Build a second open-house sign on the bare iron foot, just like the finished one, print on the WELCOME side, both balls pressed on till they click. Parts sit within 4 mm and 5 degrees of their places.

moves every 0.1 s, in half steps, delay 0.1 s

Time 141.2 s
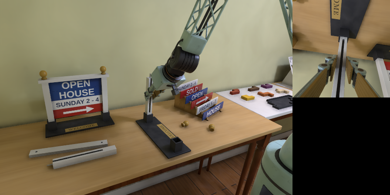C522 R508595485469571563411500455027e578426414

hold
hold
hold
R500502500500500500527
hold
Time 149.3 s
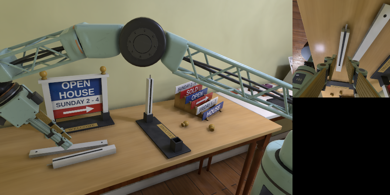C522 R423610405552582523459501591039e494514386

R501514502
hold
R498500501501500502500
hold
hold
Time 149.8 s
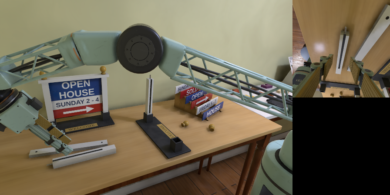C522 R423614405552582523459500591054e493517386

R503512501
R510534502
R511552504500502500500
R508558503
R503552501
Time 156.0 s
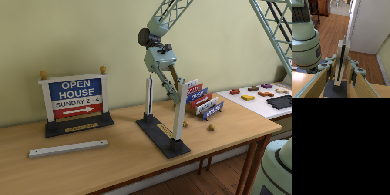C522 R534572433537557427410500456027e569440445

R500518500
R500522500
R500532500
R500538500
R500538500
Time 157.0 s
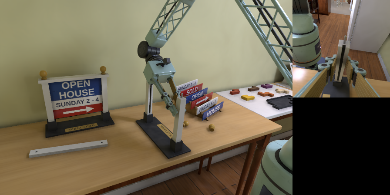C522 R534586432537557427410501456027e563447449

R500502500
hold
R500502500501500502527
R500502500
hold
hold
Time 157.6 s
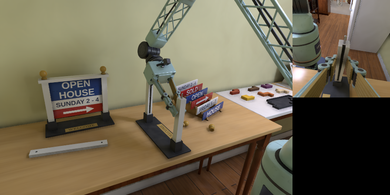C522 R534587433536557427410500456036e563447450

hold
hold
R499496503
R496478511
R491458519
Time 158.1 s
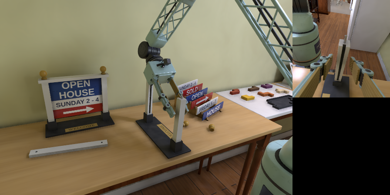C522 R534586433536558427410500456054e563446449

R487444525
R486444528
R495452533
R506464539499498498500
R527480558499490503500
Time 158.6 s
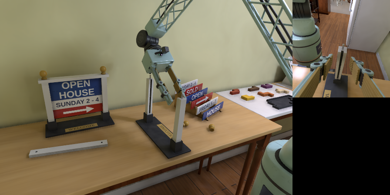C522 R531573440536559427410500456055e569442448

R546494576501480506500
R563502595500466511500
R569506603501454513500
R572510606504448514500
R575512607506446515500
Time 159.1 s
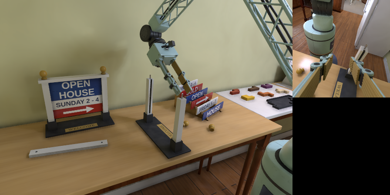C522 R545572462547563438424492435055e573443454

R577514606506446515500
R577516606506446515500
R575516607506446515500
R575516607509446516500
R575520607509446516500
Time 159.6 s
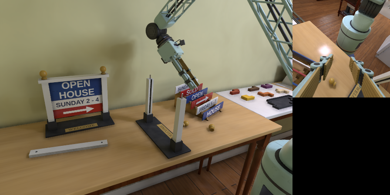C522 R564576489558572462461484409055e580440455

R576522605509444516500
R574526605509442516500
R573526603508442518500
R570528602509442520500
R568530597509442520500
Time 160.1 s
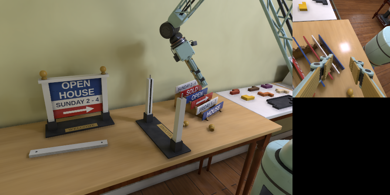C522 R583582515556582491507484402055e593433454

R560532589511442519500
R555534581511442519500
R547534569509444520500
R538534553508448518500
R523528534507456517500
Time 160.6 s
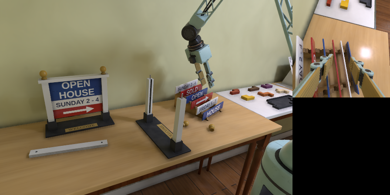C522 R598591536539590517554493416055e608428453

R510522518507466512500
R503524507505480507500
R502528504
R501522502
hold
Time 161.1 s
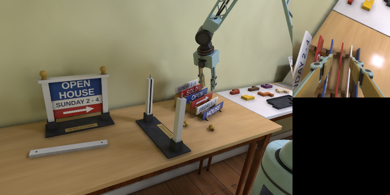C522 R600597540528592527570499428055e611427453

hold
hold
R500500500500500500461
hold
hold
hold
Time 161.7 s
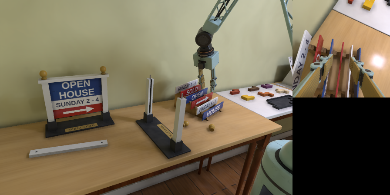C522 R600598540528592527570500428051e611427453

hold
hold
R500504500
R502524499501500502500
R502546499
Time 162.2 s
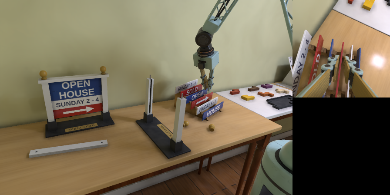C522 R600598540528592527570500428016e610428454

R502560499
R500558500
R500546500
R500534500
R499518498
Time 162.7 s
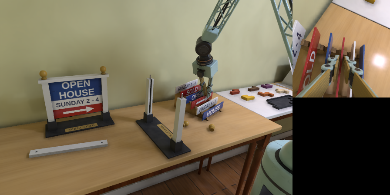C522 R600612540528592527570500428016e606434463

R500508500
hold
hold
R500498500500500500485
hold
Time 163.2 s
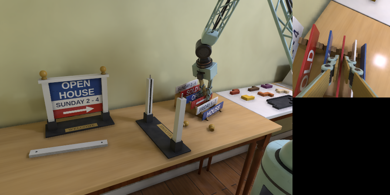C522 R600613540528592528570500428015e605434464

R500500500
hold
hold
hold
R500496500
R500474500
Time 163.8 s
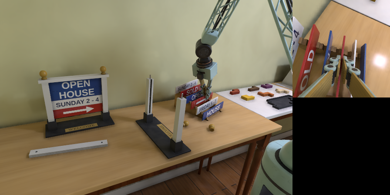C522 R600613540528592528570500428005e605434463

R497450497
R485428485
R466420471500496500500
R444416450498480501500
R425420437497462499500
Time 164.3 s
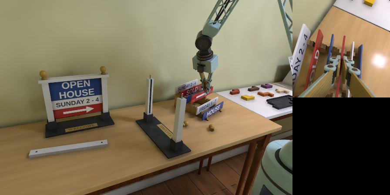C522 R596598536527592529572501430005e610425447

R414424428497450499500
R410432423496448502500
R409438422494448502500
R407440421494450502500
R407444421494452502500
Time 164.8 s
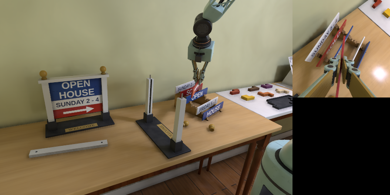C522 R573579517514592537594499467005e616415421

R406444419494452502500
R404448419494452502500
R403448418494452502500
R402450420494452502500
R403450418493454503500
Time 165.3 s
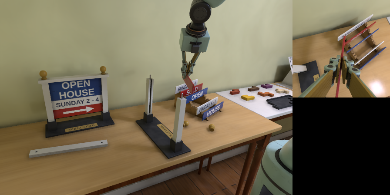C522 R549565496499592539600498508005e622411405

R401450418494454502500
R403452418494456502500
R407458421494466502500
R414464428495476504500
R429478441495486504500
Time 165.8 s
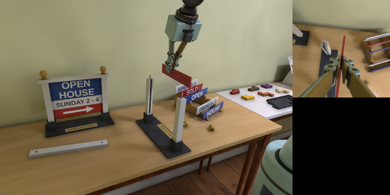C522 R525552475487593535591498541005e624410398

R448492455
R468512477
R488528492
R498526501
hold
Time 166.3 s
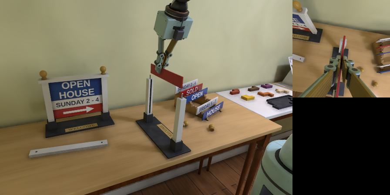C522 R516553468484593533589500545005e620411399

hold
hold
R500512500
R501526502
R501530502
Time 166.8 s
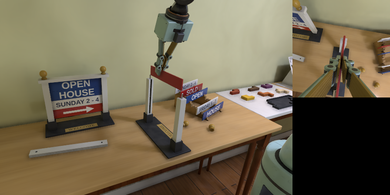C522 R516555468484593532589500545005e619411399

R500522500
R502514499
R500512500
R501510502
R499510503502502499500
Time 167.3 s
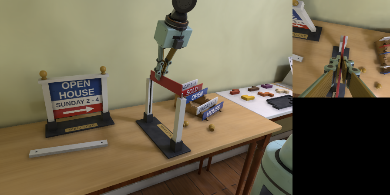C522 R516560468484593533589500545005e616412401

R498510501503502501500
R499510498505500502500
R501506497
hold
R500500500
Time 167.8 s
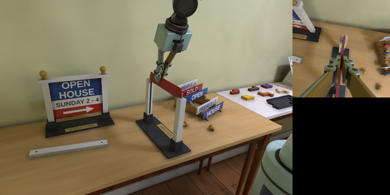C522 R516563468483592535590500544005e615412400

hold
hold
hold
R500520500
R500544500
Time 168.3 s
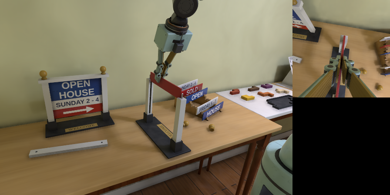C522 R516563468483592535590500544005e615412401

R498572501
R502586499
R500600500
R502604499
R499602498
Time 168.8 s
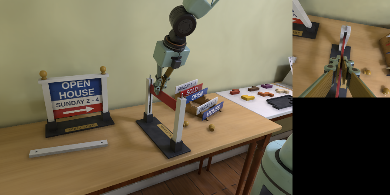C522 R516584468483592535590499544005e598417408

R499598498
R502586499
R502572499
R502552499
R500536500
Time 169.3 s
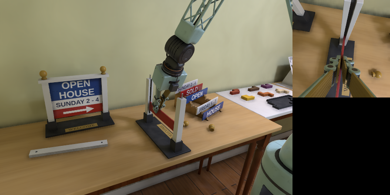C522 R516605468483592535590500544005e583424415

R502518499
hold
hold
R500504500499500498510
R500504500499500498509
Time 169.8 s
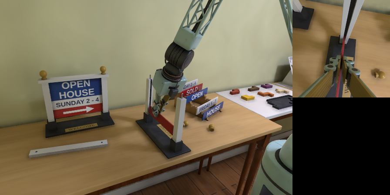C522 R516609468483592535590500544005e579426416

hold
hold
R500498500
R500486500
R500470500
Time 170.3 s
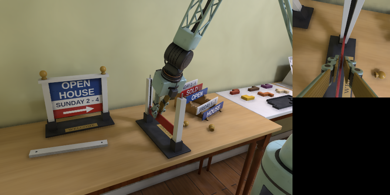C522 R516609468483592535590499544015e579426417

R501458502501502502500
R502456506501506502500
R514456522504518500500
R530458544506530499500
R546462572506538499500
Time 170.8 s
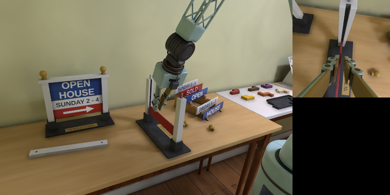C522 R517600470484592537592500539015e587422413

R560464594506540499500
R567468604508538499500
R569470605510536498500
R569470605510536498500
R568472606508534499500
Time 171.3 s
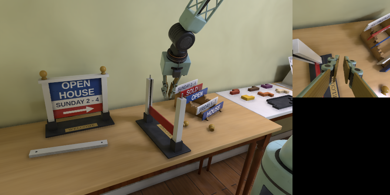C522 R532591492497590544600499508015e595420418

R568474608507534497500
R568474608509532496500
R568476608509532496500
R569476605510532498500
R571478609508534499500
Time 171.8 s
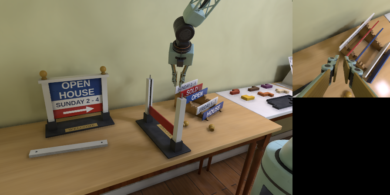C522 R551583522512588545597499476015e600422431

R570478607507534497500
R571480609507534497500
R568484608507536497500
R566488602507538497500
R560492594507540497500
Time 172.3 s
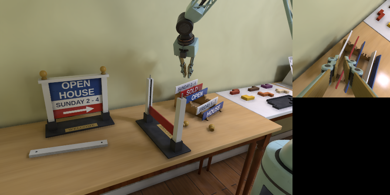C522 R569578549525588541585500448015e602427446

R545500570507536497500
R529512546507530495500
R513522520507518495500
R506530508
R500520500
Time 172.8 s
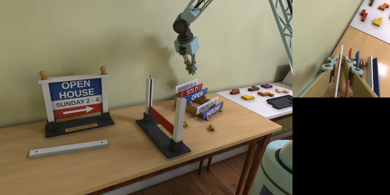C522 R578581562536586535569500428015e598433457

R498508501
hold
hold
R500524500
R503548501501500502500
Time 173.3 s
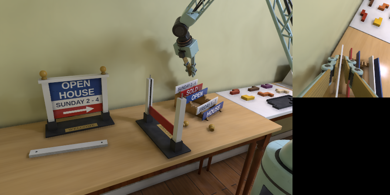C522 R578583562537586536570501428015e597434458

R503562501
R502556499
R500546500
R500536500
R502518499
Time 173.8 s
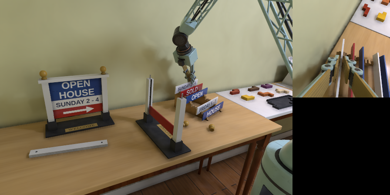C522 R578597562536586537570501428015e593439465

hold
R500500500
hold
R500500500500500500485
R500500500
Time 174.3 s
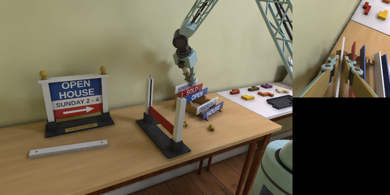C522 R578598562536586537570501428015e593439465

hold
hold
hold
hold
R500496500
R500474500
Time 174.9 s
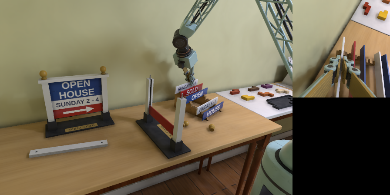C522 R578598562536586537570501428005e593439465

R498448496
R488424481
R475414463498496501500
R460414437499480498500
R447422418499462498500
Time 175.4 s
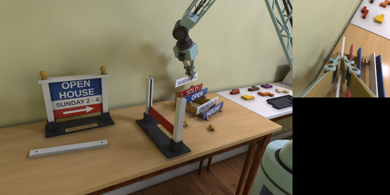C522 R576584558535586537571502429005e597432456

R439432404499452498500
R437440399496450500500
R432450399494450501500
R431456397494450501500
R431460395494452501500
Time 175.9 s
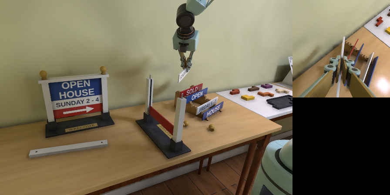C522 R560567535519585549593501463005e607419428

R430462393494452501500
R429466391494452501500
R429470391494452501500
R428470389494452502500
R428472389493454503500
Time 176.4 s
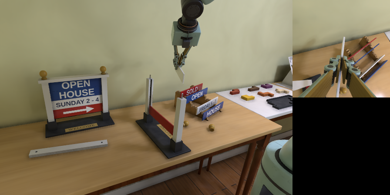C522 R540556504497585552600498508005e620412405

R428474389492454501500
R427478392492456501500
R431482397494466501500
R439486404494478502500
R450494424494488502500
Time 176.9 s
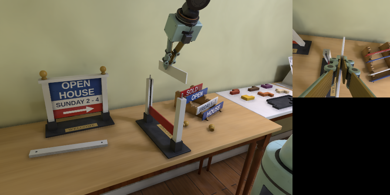C522 R523550477481586547591498541005e627410395

R463504444
R479520472
R492530491
R498524501
hold
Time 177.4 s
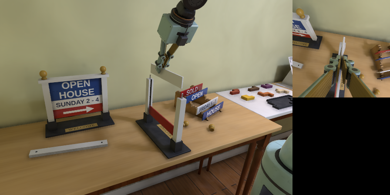C522 R516552467478587545590500544005e624410395

hold
hold
R500514500499500498500
R502526499
R500530500
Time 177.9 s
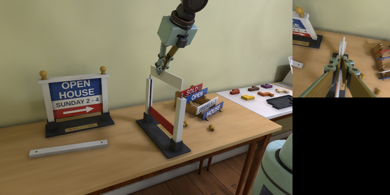C522 R516554467478587544590500544005e623410396

R502520499
R500516500
R500514500
R500512500
R499510503502500499500
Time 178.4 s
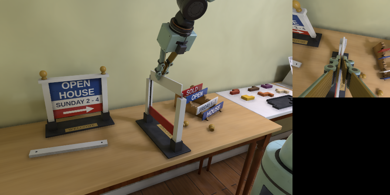C522 R516560467478587544590500544005e619411397

R498510501504500500500
R500510500505500502500
R501506497
hold
hold
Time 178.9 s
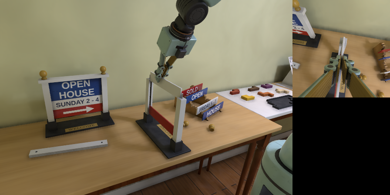C522 R516562468478586546590499545005e618411397

hold
R500520500
R500542500
R498570501
R500584500
